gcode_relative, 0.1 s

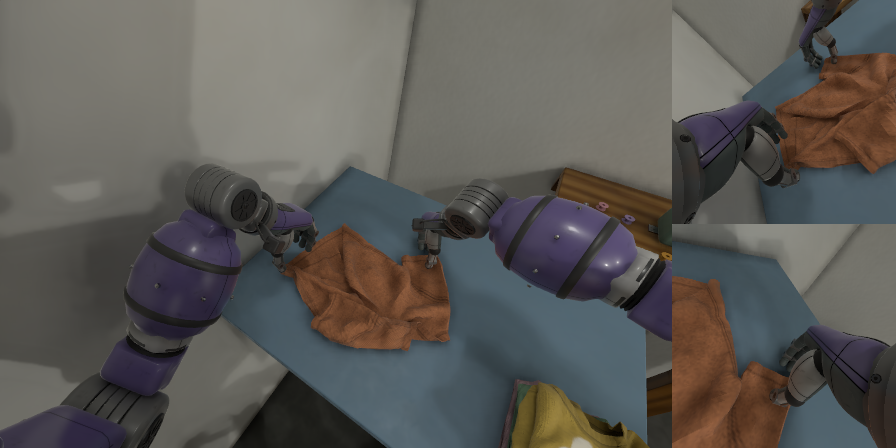R 562 -132 19, -17 -2 -99, 98 10 -17, 39, tips 15 20 125, 21 74 126, 4 73 126, -12 73 122. L 470 135 88, -9 5 -99, -87 48 11, 52, tips 15 -13 124, 21 -81 125, 4 -81 125, -13 -81 122. Base. Head 8 48. Camera 151 11 544, 66 9 -74, 14 -99 0

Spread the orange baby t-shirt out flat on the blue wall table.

T1 G91 G1 X-1.3 Y-0.2 Z-0.2 A0.3 B-0.3 C0.0 S30.7
T1 M100 (thumb) 0.0 1.3 0.0
T1 M100 (index) 0.1 -2.6 -0.1
T1 M100 (middle) 0.0 -3.6 -0.1
T1 M100 (ring) 0.0 -2.3 0.0
T2 G91 G1 X0.0 Y0.0 Z0.0 A0.0 B0.0 C0.0 S52.2
